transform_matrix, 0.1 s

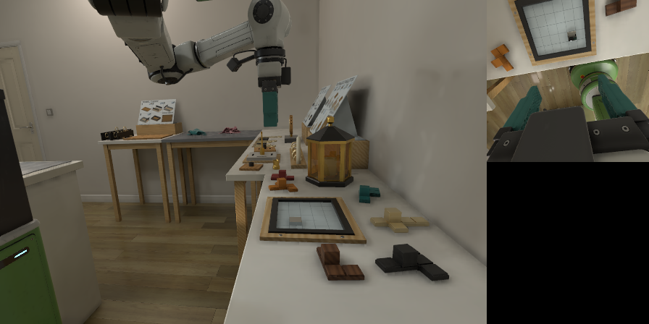R 521 232 256, 0 0 -100, 0 -100 0, 94. Base. Camera 549 -395 296, -15 96 -22, 99 15 -5
matrix: 1.000 0.000 -0.001 0.521 0.000 -1.000 0.000 0.232 -0.001 0.000 -1.000 0.256; gripper: 0.094
base: 0.000 0.000 0.000

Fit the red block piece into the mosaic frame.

matrix: 1.000 0.000 0.000 0.521 0.000 -1.000 0.000 0.232 0.000 0.000 -1.000 0.256
base: 0.012 0.007 -0.020
